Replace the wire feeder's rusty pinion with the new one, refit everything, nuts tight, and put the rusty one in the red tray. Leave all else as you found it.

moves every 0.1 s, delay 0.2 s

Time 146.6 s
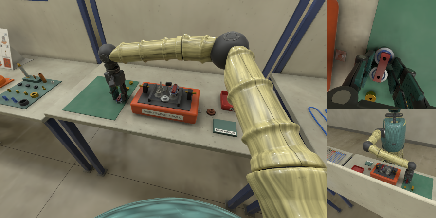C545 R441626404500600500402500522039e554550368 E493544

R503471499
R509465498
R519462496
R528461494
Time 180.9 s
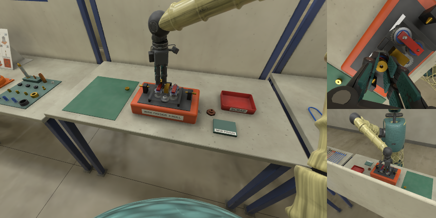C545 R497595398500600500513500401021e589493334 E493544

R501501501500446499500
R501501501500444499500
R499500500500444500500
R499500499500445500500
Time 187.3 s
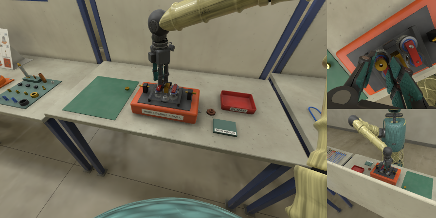C545 R496594398500600500558500419032e594499337 E493544

R500500500500446500500e513524512
R500500500500447500500
R500501500500447500500
R500501499500447500500
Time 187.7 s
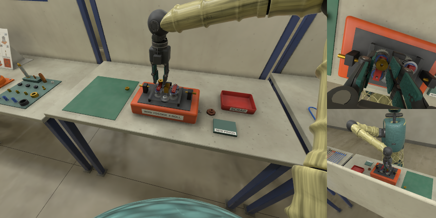C545 R496594398500600500599500488032e600509342 E493544

R499500500500447500500
R500500500500447499500
R500500500500447499500
R499500499499447500500e506520507
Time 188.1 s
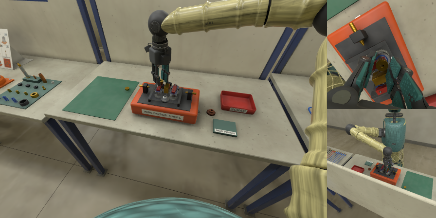C545 R496595398500600500578500563032e604517346 E493544

R499500500499447500500
R500501500500447500500
R500500500500447500500
R499499500500447500500
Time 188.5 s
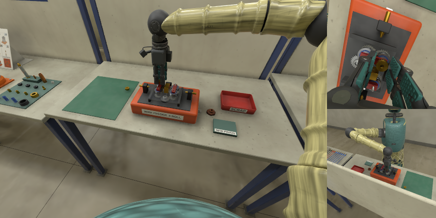C545 R496595398500600500510500600032e606525349 E493544

R499500500500447500500
R500500500500447500500
R500500499500447500500e501516506
R500500499500447499500
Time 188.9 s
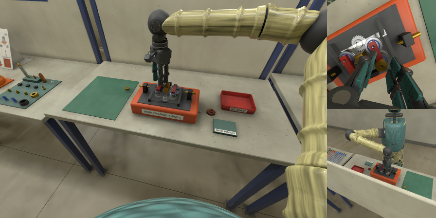C545 R496595398500600500436500577032e607530351 E493544

R500501500500447499500
R499500500499447500500
R499500500499447500500
R500500500500447500500e501514504
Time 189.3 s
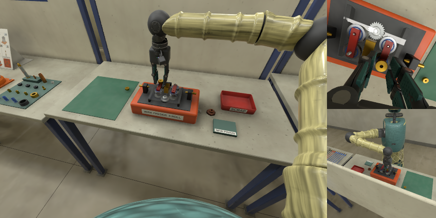C545 R497595397500600500400500508032e608536352 E493544

R500500500500450500483
R500500499500466500500
R499500500500484500500
R499499499500495500500
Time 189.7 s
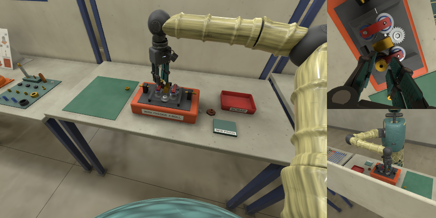C545 R496595398500600500428500431023e609542354 E493544

hold
hold
R499499499500500500490
hold
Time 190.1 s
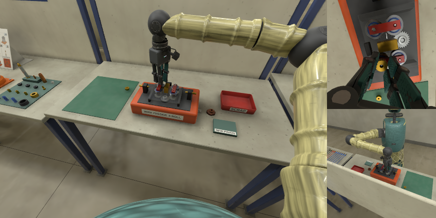C545 R496595398500600500434500425021e609542354 E493544

hold
R499499499500522500500
R499499499500545500500
R499499499500553500500
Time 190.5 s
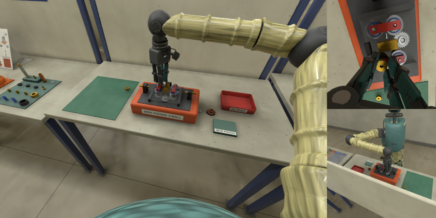C545 R496595398500600500434500425021e609542354 E493544

R499499499500553500500e499490497
R499499499500553500500
R499499499500553500500
R499499499500553500500
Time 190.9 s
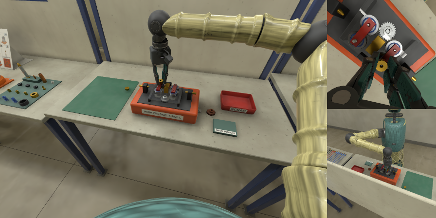C545 R496595398500600500401500487021e608538353 E493544

R499499499500553500500e497488497
R499499499500553500500
R499499499500553500500
R499499499500553500500
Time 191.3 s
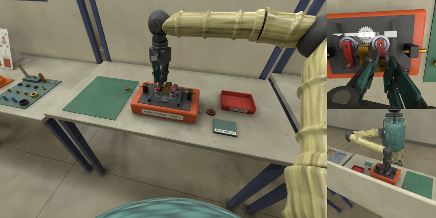C545 R496595398500600500421500561021e608533351 E493544

R499499499500553500500
R499499499500553500500e496487496
R499499499500553499500
R499499499500554500500
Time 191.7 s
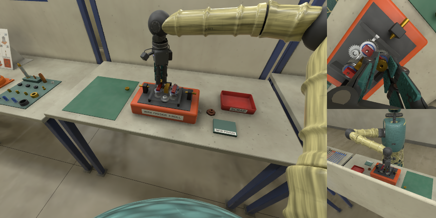C545 R496595398500600500499500600021e606525349 E493544

R499499499500553500500
R500499499500553500500
R499499499500553500500
R499499499500553499500e493483493
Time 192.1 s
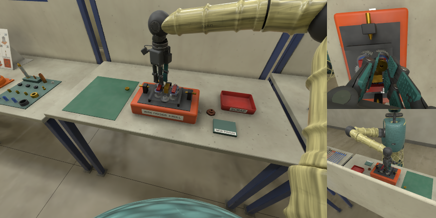C545 R496595398500600500563500578021e604520347 E493544

R499499499500553499500
R499498499500553500500
R499498499500555500500
R499498499500556499500
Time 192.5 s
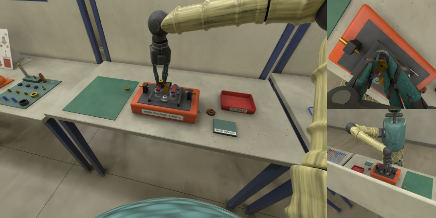C545 R496595398500600500600500509021e601512344 E493544

R499498499500556499500
R499498499500555500500
R499498499500555500500
R499498499500552499500e483478489
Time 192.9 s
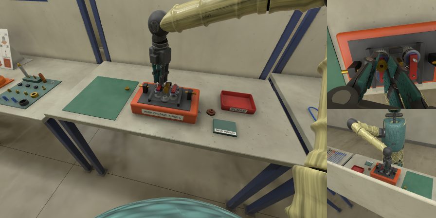C545 R496595398500600500574500433021e596503340 E493544

R499498499500536499500
R499498499500513499511
R500498499500482500500
R500498499500457500500
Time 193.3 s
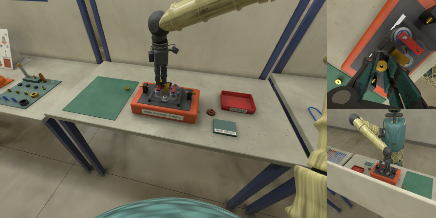C545 R497595398500600500513500401021e590495335 E493544

R501501500500446500500
R500501501500445500500
R499500500500445500500
R499500500500444500500
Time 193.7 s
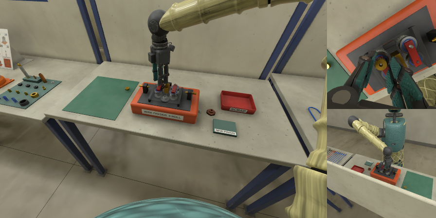C545 R496595397500600500558500419032e595500338 E493544

R500501500500445500500
R500501500500447500500
R500500499500447500500e510522509
R500499499500447499500
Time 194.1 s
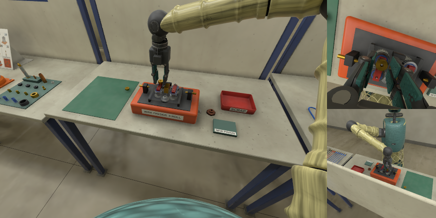C545 R496595398500600500599500488032e600510343 E493544

R500500500500447499500
R499500500499447500500
R499500500499447500500
R500501500500447500500
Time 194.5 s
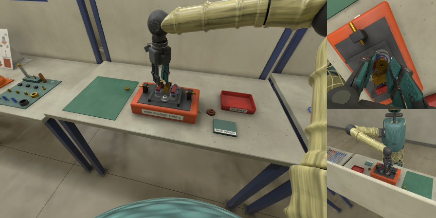C545 R496595397500600500578499563032e604518346 E493544

R500500500500447500500
R500500500500447500500e505518506
R500500500500447500500
R499501500499447500500
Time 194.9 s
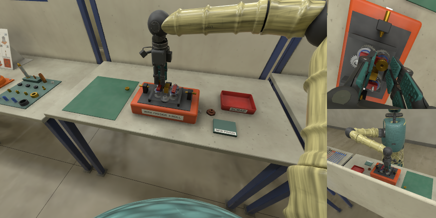C545 R496595398500600500510500600032e606525349 E493544

R499500499500447500500
R499500499500447500500
R500500499500447499500e502515505
R500500501500447499500
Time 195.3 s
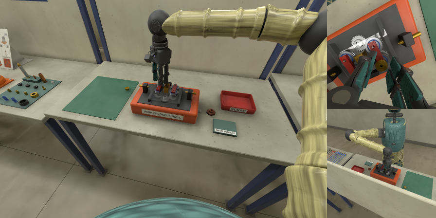C545 R496595398500600500436500577032e608531351 E493544

R500500501500447500500
R500499500499447500500
R500500499500447500500
R499500500500447500500
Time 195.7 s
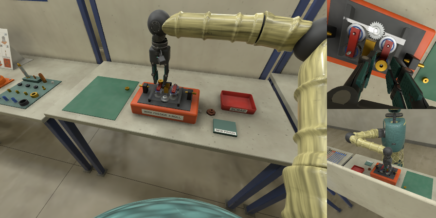C545 R496595398500600500400500507032e608537353 E493544

R499500499500451500483e500513504
R499500499500467500500
R500501500500484500500
R499500499500494499500
